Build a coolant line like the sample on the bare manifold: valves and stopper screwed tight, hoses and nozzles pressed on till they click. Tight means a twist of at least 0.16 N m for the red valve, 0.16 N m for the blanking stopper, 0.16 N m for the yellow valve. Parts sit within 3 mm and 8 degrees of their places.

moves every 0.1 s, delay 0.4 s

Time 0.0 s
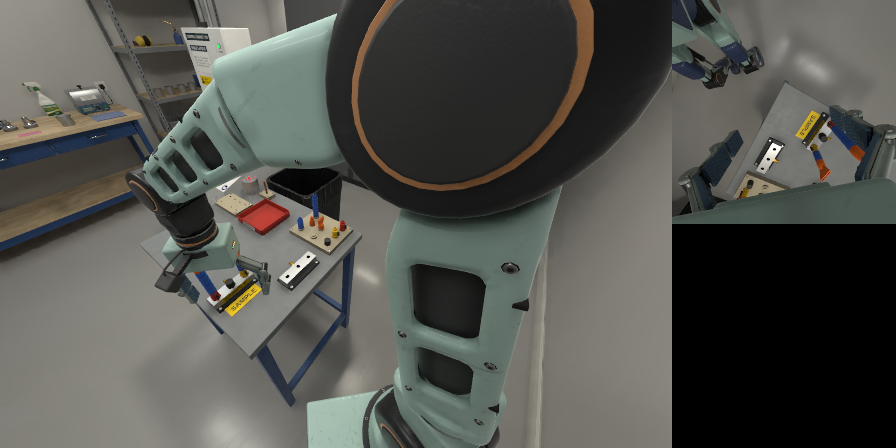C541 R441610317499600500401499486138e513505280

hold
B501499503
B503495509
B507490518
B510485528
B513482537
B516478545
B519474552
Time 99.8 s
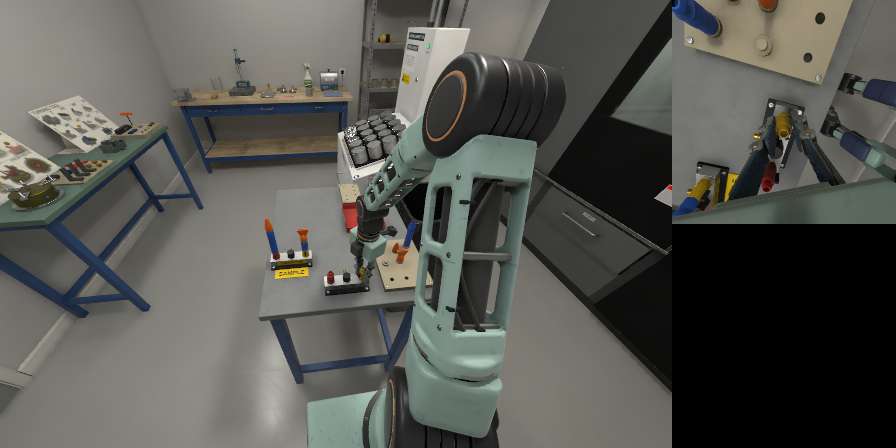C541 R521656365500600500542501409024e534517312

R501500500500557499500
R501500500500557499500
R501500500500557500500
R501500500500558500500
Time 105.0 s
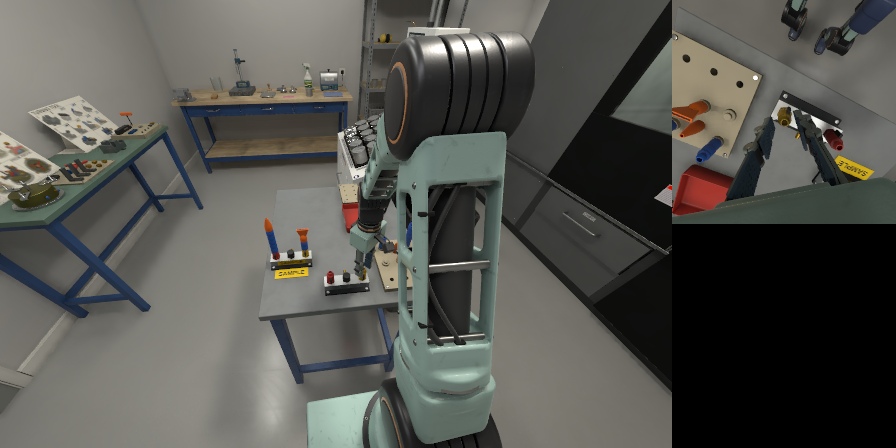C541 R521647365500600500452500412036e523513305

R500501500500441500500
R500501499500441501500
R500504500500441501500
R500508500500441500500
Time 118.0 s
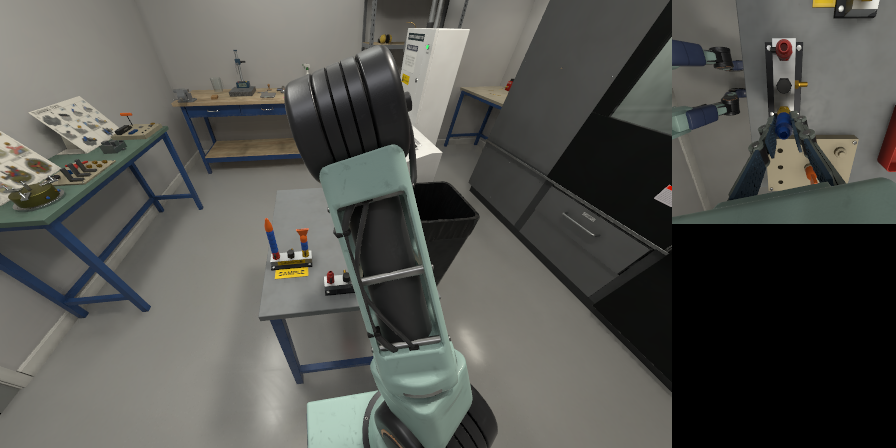C541 R520646366500600500463500593023e502517305

R500506500
R500501500
R500499500
R500497500
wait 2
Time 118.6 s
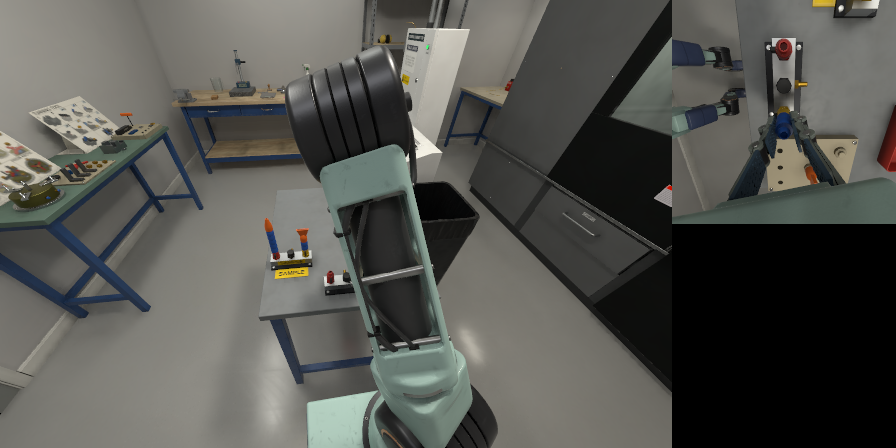C541 R520647365500600500463500593023e502517304

R500497500500500500513
hold
hold
hold
hold
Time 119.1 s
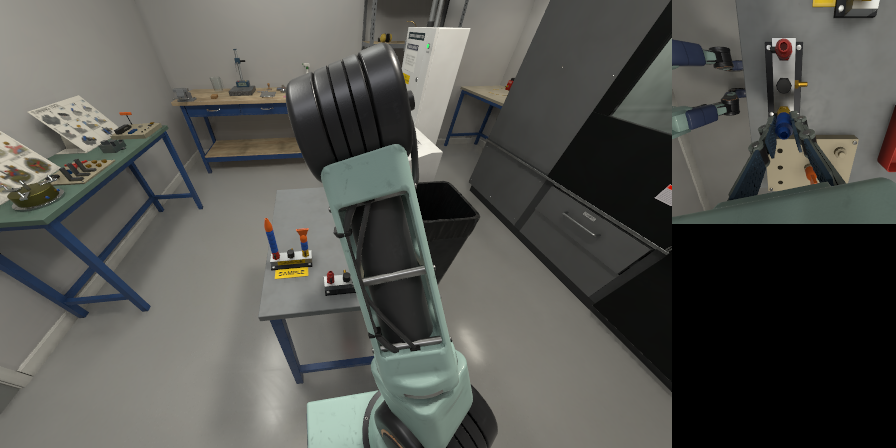C541 R520646365500600500463500593023e502516303

hold
R500487500
R501472500
R501459501
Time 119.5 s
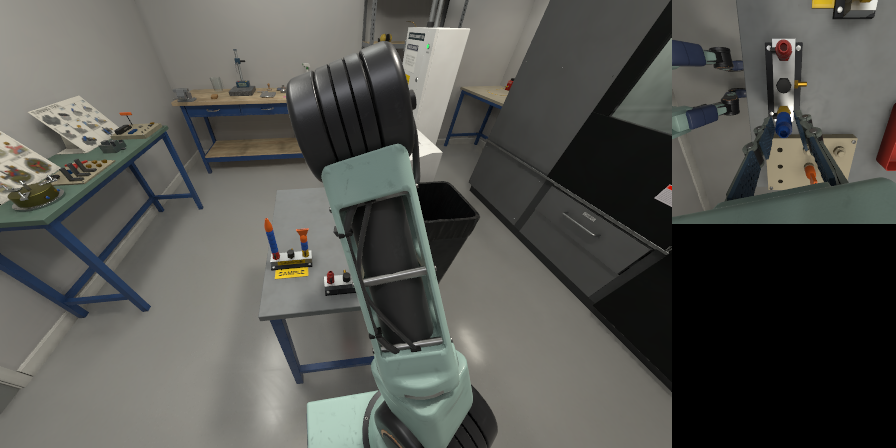C541 R520646365500600500463500593036e503516303

R503455503500498500500
R511457509499491500500
R520464516499484500500
R530477525499478500500
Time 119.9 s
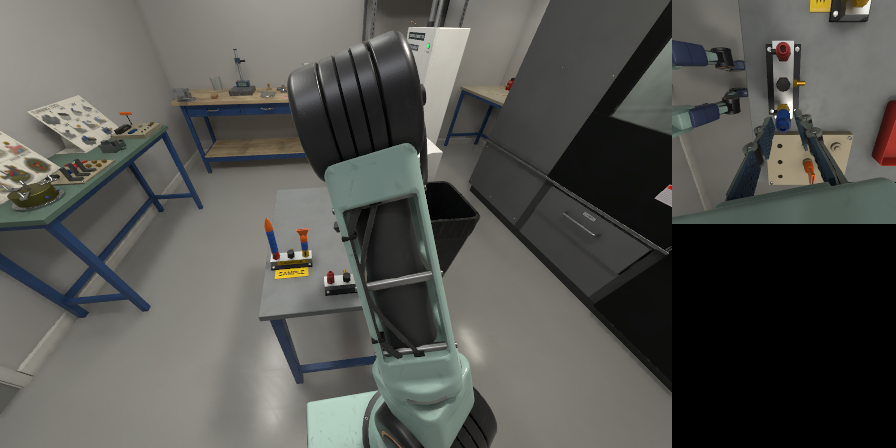C541 R520640365500600501463499593036e504514299

R536489530499473500500
R538498531499471500500
R538501531500470500500
R538502531501470500500
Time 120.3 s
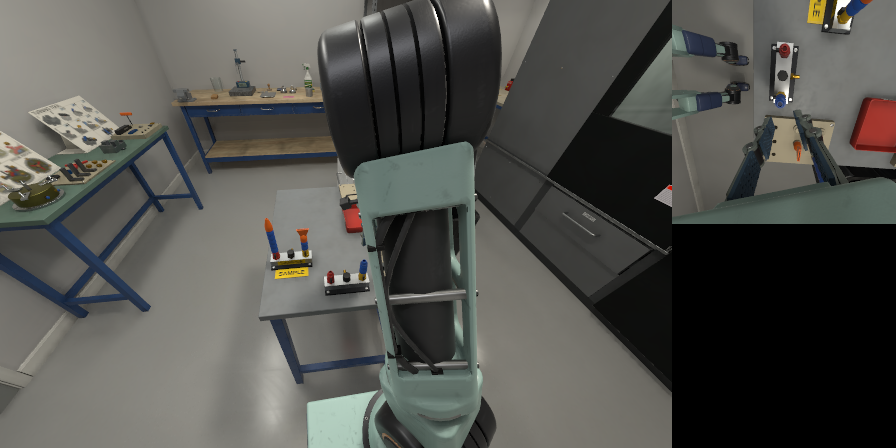C541 R525622369500600501452499587036e510509293

R539501532501470500500
R539501532500470500500e518519531
R538502531500471500500
R537504530501471500500
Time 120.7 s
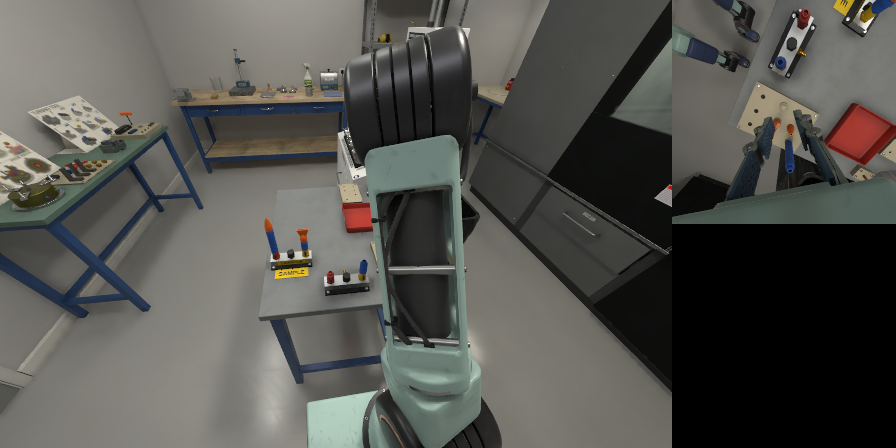C541 R541619382500600499420500560036e515514306

R536507528501473500500
R524511519501481500500
R511514510501490500500
R503510504
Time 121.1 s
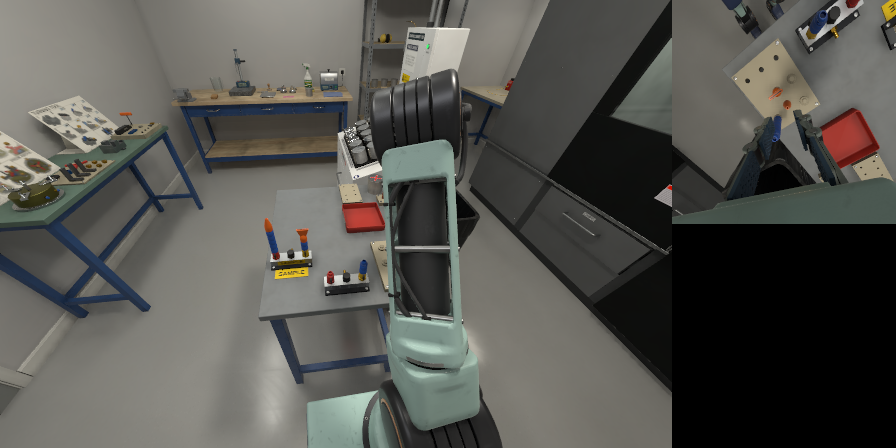C541 R557619396500600499402500519036e524523320

R501505501501499499500
hold
R500500501
hold
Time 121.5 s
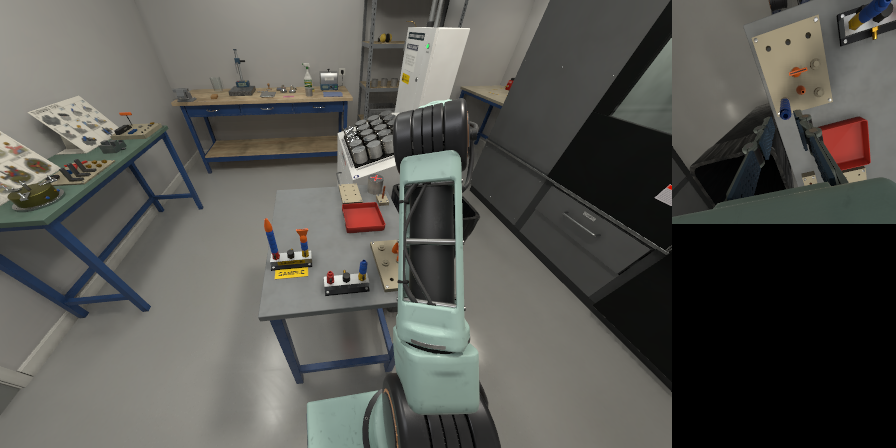C541 R568624405499600499401499489036e532531329

hold
hold
R497510500
R496520500
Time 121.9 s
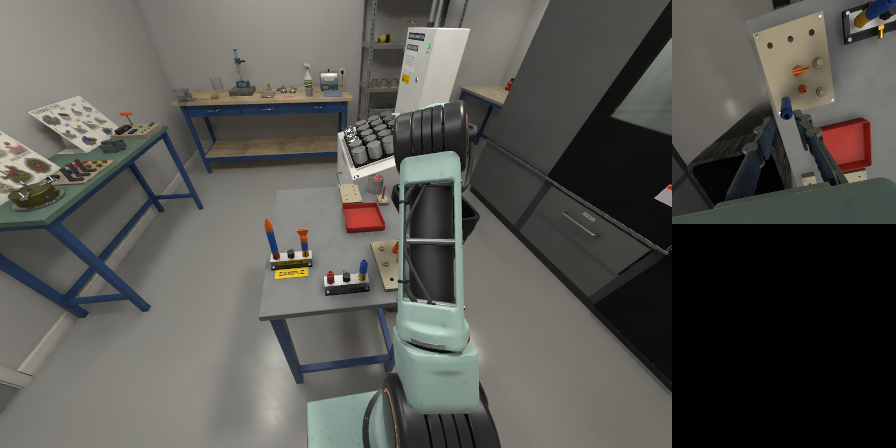C541 R569625405500600500401500488036e532531329

R497526500
R499527500
R500527499
R500527499
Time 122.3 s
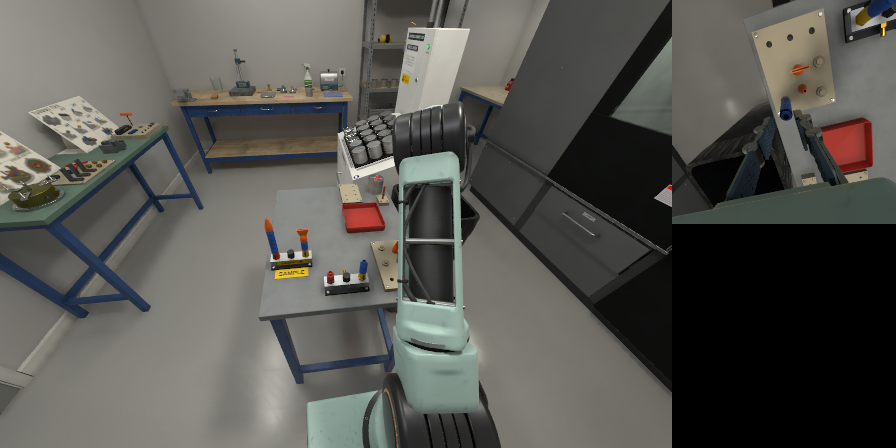C541 R568628405500600500401500488036e532532330

R500523500
R500518500
R500510500
hold
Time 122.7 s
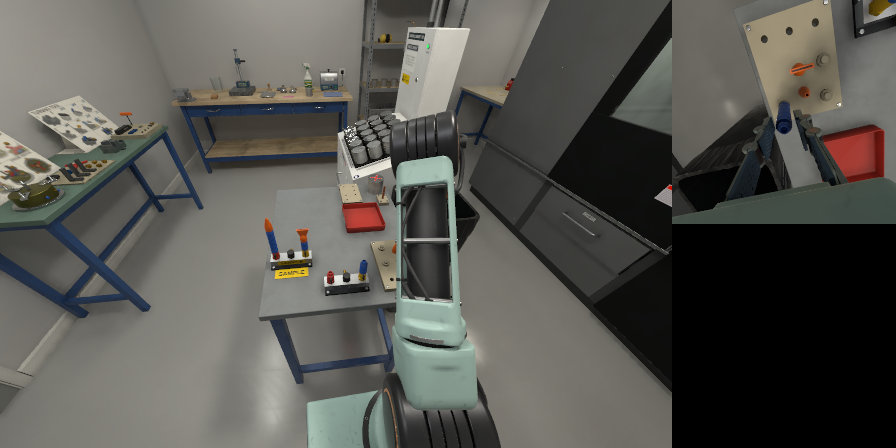C541 R567641405500600500401500489036e532536333

hold
R500499500500500500464
hold
hold
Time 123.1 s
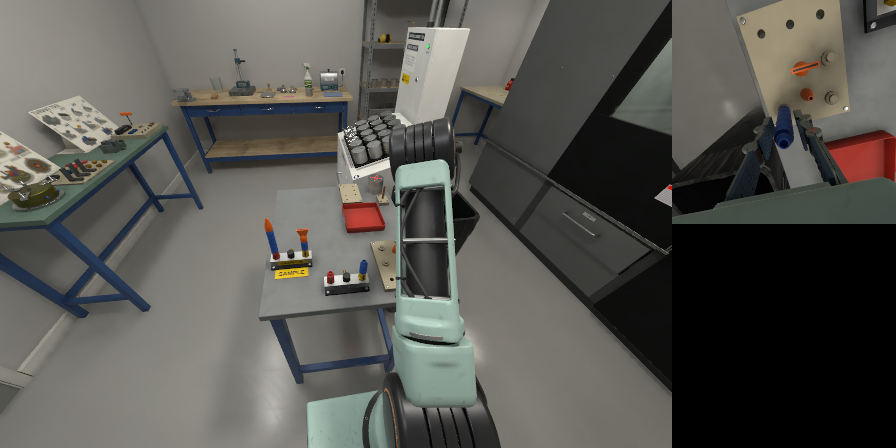C541 R567646405500600500401500489036e532538335

hold
hold
hold
hold
